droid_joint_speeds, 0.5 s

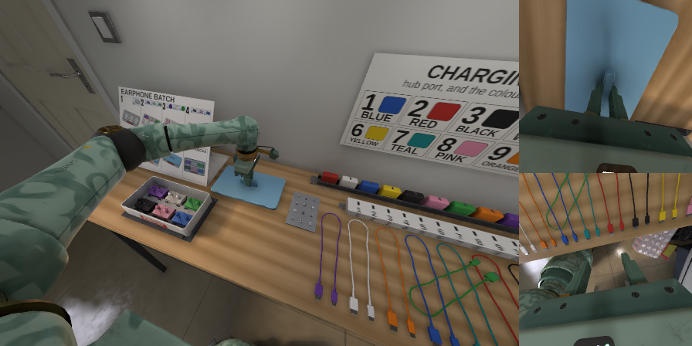R joints 121 108 -94 135 140 -128 74, 305 -439 931, 1 0 -100, 0 -100 0, 56. L joints 91 35 -89 82 111 -100 -12, 587 208 791, 0 0 -100, -100 0 0, 13. Torso joints 219. Base. Camera 197 28 1255, 67 24 -70, 34 -94 0

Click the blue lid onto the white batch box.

[0.00, 0.00, 0.00, 0.00, 0.00, 0.00, 0.00, 0.49, 0.26, 0.25, -0.04, 0.59, 0.29, -0.22, 0.42, 1.00, 0.000, 0.000, 0.000, 0.000]
